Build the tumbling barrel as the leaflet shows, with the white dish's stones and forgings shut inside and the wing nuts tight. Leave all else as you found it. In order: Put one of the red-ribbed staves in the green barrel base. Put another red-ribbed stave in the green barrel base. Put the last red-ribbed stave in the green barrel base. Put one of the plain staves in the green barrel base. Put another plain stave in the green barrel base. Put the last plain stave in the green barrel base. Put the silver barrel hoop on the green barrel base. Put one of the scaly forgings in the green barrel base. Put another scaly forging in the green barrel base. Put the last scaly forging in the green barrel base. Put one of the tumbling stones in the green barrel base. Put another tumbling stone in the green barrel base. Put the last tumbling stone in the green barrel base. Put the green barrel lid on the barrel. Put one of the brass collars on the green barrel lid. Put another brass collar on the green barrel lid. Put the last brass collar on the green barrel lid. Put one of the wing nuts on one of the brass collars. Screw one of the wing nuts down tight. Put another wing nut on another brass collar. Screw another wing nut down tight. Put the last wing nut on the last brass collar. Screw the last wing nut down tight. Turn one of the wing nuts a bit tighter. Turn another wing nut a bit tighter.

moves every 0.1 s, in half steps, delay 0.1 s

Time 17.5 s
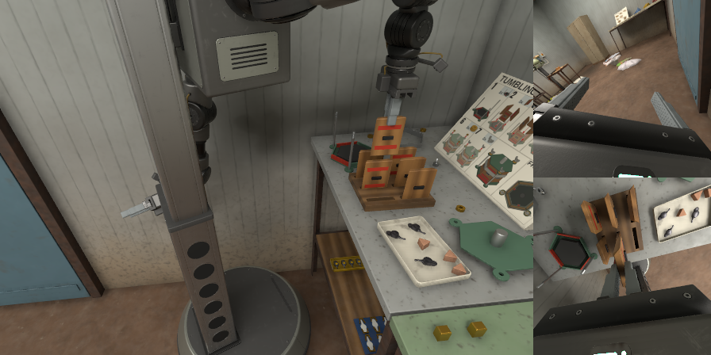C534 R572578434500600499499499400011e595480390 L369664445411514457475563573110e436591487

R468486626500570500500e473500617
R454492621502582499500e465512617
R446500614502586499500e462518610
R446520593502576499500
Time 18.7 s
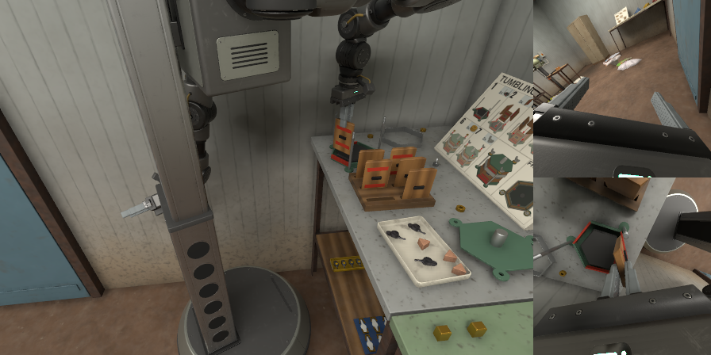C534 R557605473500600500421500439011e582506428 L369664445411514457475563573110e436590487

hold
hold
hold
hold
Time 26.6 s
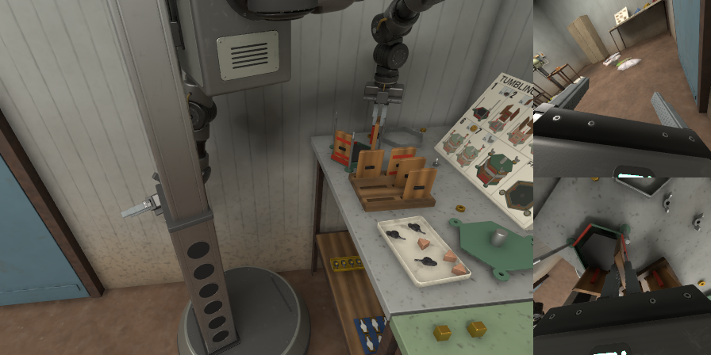C534 R584606477500600500593500463011e582500427 L369664445411514457475563573110e436591487

hold
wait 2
R497502499
R496504500
R494506501
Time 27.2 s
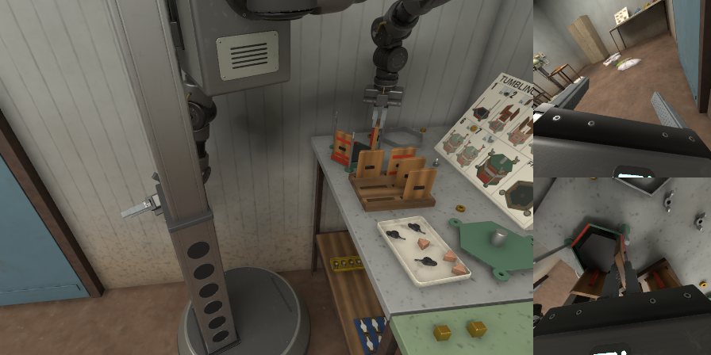C534 R584607477500600500593500462011e582501427 L369664445411514457475563573110e436591487

R496508502
R498516501
R500522500
R500524500
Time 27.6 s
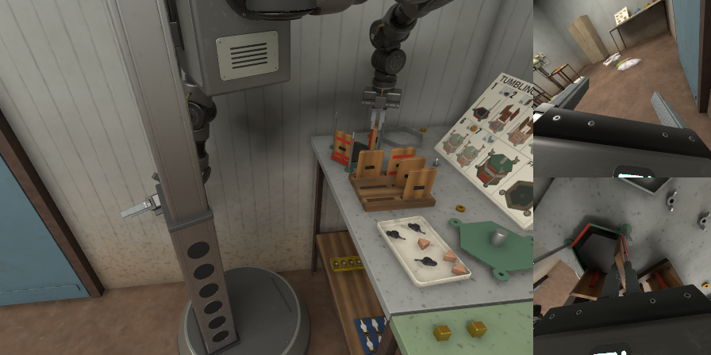C534 R584609478500600500593500462011e582502428 L369664445411514457475563573110e436591487

R500520500
R497512499
hold
hold
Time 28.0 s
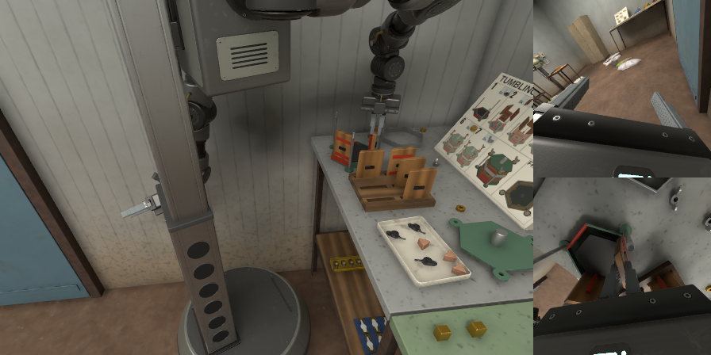C534 R584613478500600500593500462011e581505429 L369664445411514457475563573110e436591487

R500502500499500503519
hold
R500500500500500500500
hold
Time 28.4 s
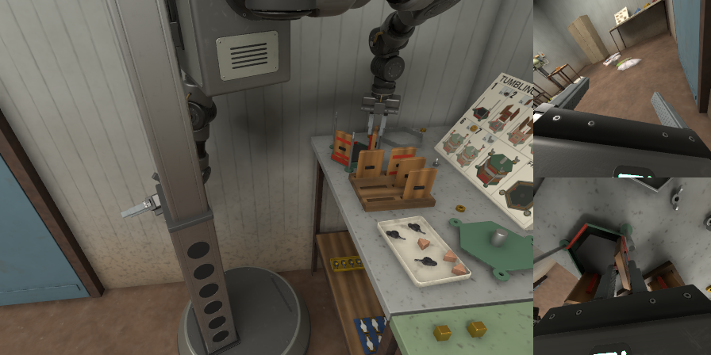C534 R584613478499600500593500462030e581506429 L369664445411514457475563573110e436591487

hold
hold
R500488500
R502474499
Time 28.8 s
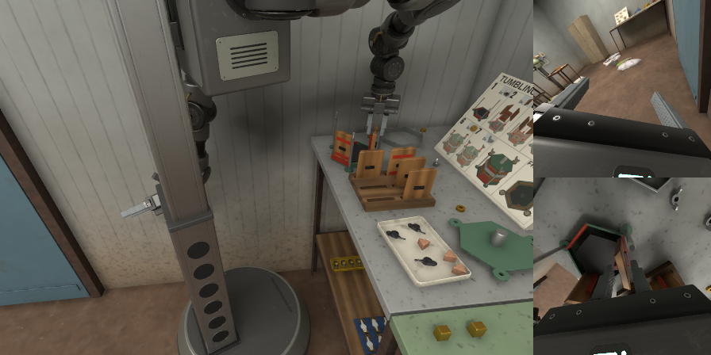C534 R583612478500600500593500462030e581505429 L369664445411514457475563573110e436591487

R503458494500506500500
R505450484500516500504
R510450467500532500500
R514460451500548500500
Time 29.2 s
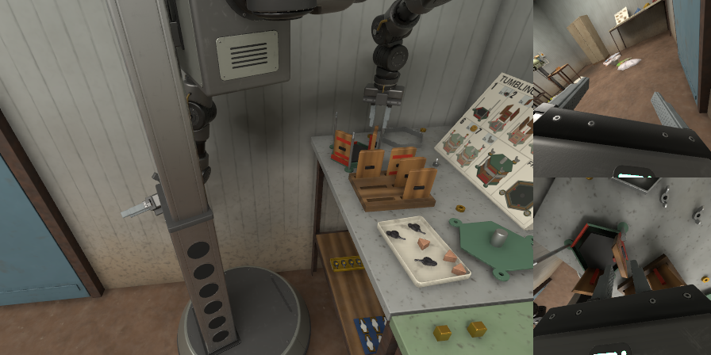C534 R584603475500600500588500452030e585498424 L369664445411514457475563573110e436591487

R523480433500566500500
R527500424501576502500
R527516419499580503500e532518421
R527520419498580501500
